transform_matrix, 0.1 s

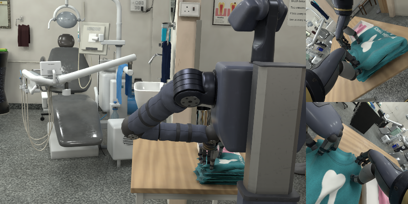R 539 45 89, 2 5 -100, 25 97 5, 44, tips 15 17 124, 21 76 125, 4 76 125, -12 77 122, -27 78 109. L 417 68 85, 14 -2 -99, -98 11 -14, 3, tips 15 -30 124, 21 -48 125, 5 -48 126, -13 -47 122, -28 -49 109. Base. Camera -1201 388 705, 98 -3 -21, -3 -100 3
right matrix: -0.968 0.250 0.018 0.539 0.250 0.967 0.048 0.045 -0.006 0.051 -0.999 0.089; gripper: 0.044; thumb: 0.015 0.017 0.124; index: 0.021 0.076 0.125; middle: 0.004 0.076 0.125; ring: -0.012 0.077 0.122; little: -0.027 0.078 0.109
left matrix: -0.114 -0.983 0.141 0.417 -0.993 0.111 -0.025 0.068 0.009 -0.143 -0.990 0.085; gripper: 0.003; thumb: 0.015 -0.030 0.124; index: 0.021 -0.048 0.125; middle: 0.005 -0.048 0.126; ring: -0.013 -0.047 0.122; little: -0.028 -0.049 0.109
base: 0.000 0.000 0.000

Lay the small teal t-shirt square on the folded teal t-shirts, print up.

right matrix: -0.968 0.249 0.017 0.539 0.249 0.967 0.049 0.045 -0.004 0.052 -0.999 0.086; gripper: 0.045; thumb: 0.014 0.016 0.124; ring: -0.012 0.076 0.122; little: -0.027 0.079 0.109
left matrix: -0.114 -0.982 0.149 0.418 -0.993 0.112 -0.022 0.068 0.005 -0.150 -0.989 0.084; gripper: 0.000; thumb: 0.020 -0.065 0.108; index: 0.018 -0.027 0.114; middle: 0.005 -0.037 0.120; little: -0.028 -0.050 0.109
